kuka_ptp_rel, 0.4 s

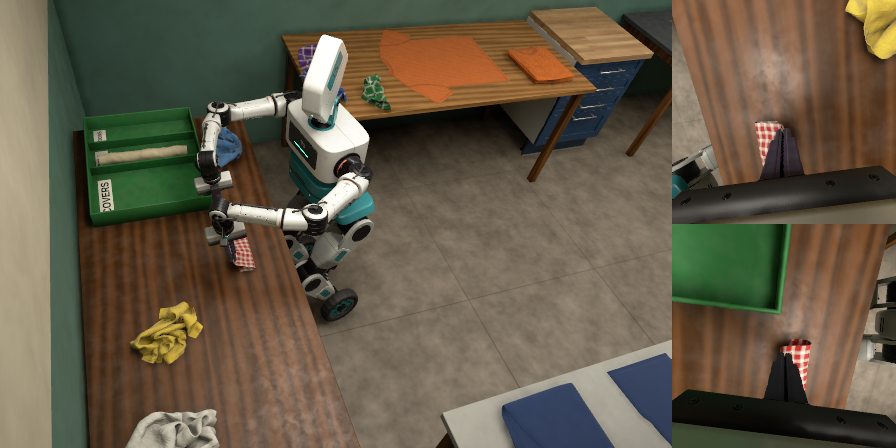R joints 91 11 -83 73 98 -99 -12, 477 -17 81, -14 4 -99, -96 25 15, 2. L joints 100 30 -99 68 103 -97 -67, 540 216 83, -13 3 -99, 96 -25 -14, 2. Torso joints 267. Base. Camera 1013 1286 1606, -44 -51 -74, -84 54 12

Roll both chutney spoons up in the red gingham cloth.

R: PTP_REL {A1 -2.71, A2 -2.53, A3 -0.65, A4 -10.23, A5 -0.60, A6 0.15, A7 -7.92}
R: GRIP(0.0)
L: PTP_REL {A1 -3.90, A2 -7.94, A3 -0.61, A4 -14.51, A5 -0.60, A6 -1.31, A7 -6.47}
L: GRIP(0.0)
SET_torso({t1 -1.3})
